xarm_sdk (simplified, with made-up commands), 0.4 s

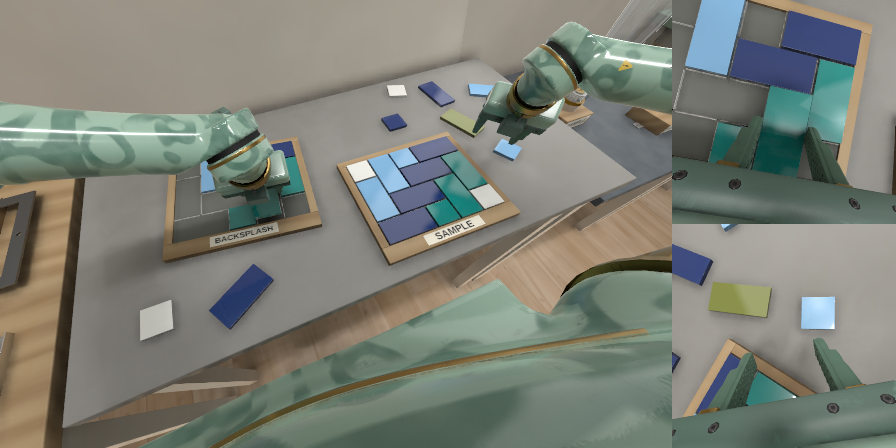R 429 -517 77, 32 -33 -89, -75 -66 -2, 66. L 496 -17 48, 42 -6 -91, -13 -99 0, 49. Base. Head -23 59. Camera 146 -26 452, 47 -20 -86, -39 -92 0
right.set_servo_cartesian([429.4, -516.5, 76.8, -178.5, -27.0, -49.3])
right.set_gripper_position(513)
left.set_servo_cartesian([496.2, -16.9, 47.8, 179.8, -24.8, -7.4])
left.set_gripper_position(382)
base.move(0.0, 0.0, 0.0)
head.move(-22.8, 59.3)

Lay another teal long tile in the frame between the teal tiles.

right.set_servo_cartesian([412.9, -571.0, 60.7, -179.0, -27.1, -63.1])
left.set_servo_cartesian([496.1, -16.9, 48.3, 179.9, -24.8, -7.4])
left.set_gripper_position(348)
base.move(-0.1, 0.0, 0.0)
